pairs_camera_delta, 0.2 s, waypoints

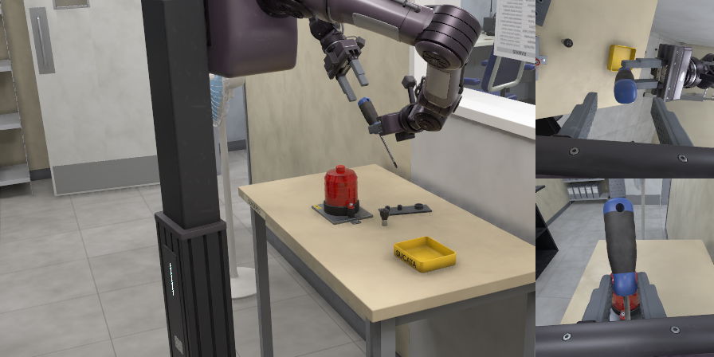R 279 -127 1720, -44 10 89, 87 -20 45, 26. L 232 -230 1766, 37 87 -33, 32 -46 -83, 60. Base. Camera 1476, -5 -95 -31

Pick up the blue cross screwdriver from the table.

R: position x=+0 y=+0 z=+0 rotation rx=-0.1 ry=+0.1 rz=+0.1 grip=-26 | L: position x=+0 y=+1 z=+0 rotation rx=+0.0 ry=+0.0 rz=+0.1 | base forward=+0 left=+0 turn_left=+0.0
